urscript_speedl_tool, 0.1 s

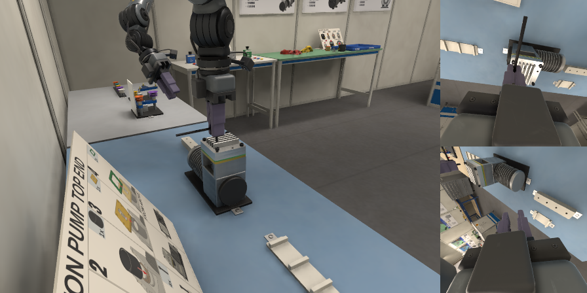R -158 207 880, 53 70 -47, -53 71 47, 20. L -15 220 574, 0 100 0, -43 0 90, 4. Base. Camera 434, -1 42 91, 100 3 0

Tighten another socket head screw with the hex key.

speedl(in_tool([0.000, 0.000, 0.000, 0.00, 0.00, 0.00]), a=5) # right
rq_move(202) # right
speedl(in_tool([0.000, 0.000, 0.000, 0.00, 0.00, 0.00]), a=5) # left
rq_move(255) # left
set_base([0.000, 0.000, 0.00])
